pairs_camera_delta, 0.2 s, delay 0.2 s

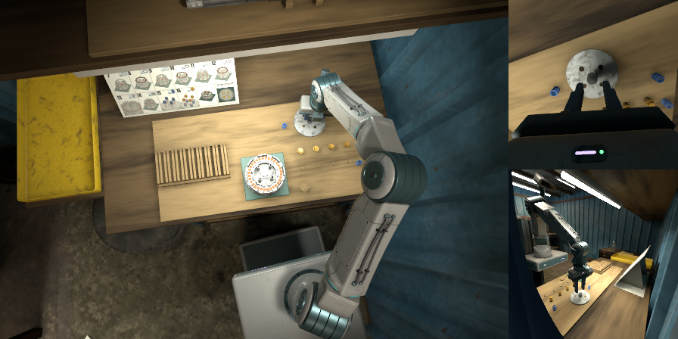R 199 -179 1111, 0 19 98, 100 8 -2, 34. Base. Camera 1128, 0 -19 -98

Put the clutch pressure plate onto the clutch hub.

position x=+1 y=-1 z=+5 rotation rx=+0.2 ry=+0.0 rz=-0.2 | base forward=+0 left=+0 turn_left=+0.0
